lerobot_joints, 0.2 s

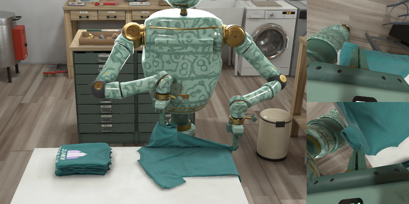R joints 45 33 -82 135 93 -129 66, 235 -101 916, -1 0 -100, 96 -28 -1, 4. L joints 15 49 -51 119 69 -103 -4, 281 243 813, 0 1 -100, 100 -2 0, 3. Torso joints 406. Base. Camera 2121 -178 1803, -92 2 -38, 2 100 1
{"right_j1.pos": 45.5, "right_j2.pos": 33.1, "right_j3.pos": -82.0, "right_j4.pos": 134.6, "right_j5.pos": 93.2, "right_j6.pos": -128.5, "right_j7.pos": 66.1, "right_grip.pos": 3, "left_j1.pos": 14.6, "left_j2.pos": 49.2, "left_j3.pos": -51.4, "left_j4.pos": 119.2, "left_j5.pos": 69.3, "left_j6.pos": -102.7, "left_j7.pos": -4.3, "left_grip.pos": 2, "t1.pos": 405.9, "forward.pos": 0.0, "left.pos": 0.0, "turn_left.pos": 0.0}

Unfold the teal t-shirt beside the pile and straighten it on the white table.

{"right_j1.pos": 44.0, "right_j2.pos": 32.6, "right_j3.pos": -81.4, "right_j4.pos": 132.1, "right_j5.pos": 90.7, "right_j6.pos": -126.9, "right_j7.pos": 66.0, "right_grip.pos": 1, "left_j1.pos": 14.6, "left_j2.pos": 49.2, "left_j3.pos": -51.4, "left_j4.pos": 119.2, "left_j5.pos": 69.3, "left_j6.pos": -102.7, "left_j7.pos": -4.3, "left_grip.pos": 0, "t1.pos": 405.8, "forward.pos": 0.0, "left.pos": 0.0, "turn_left.pos": 0.0}
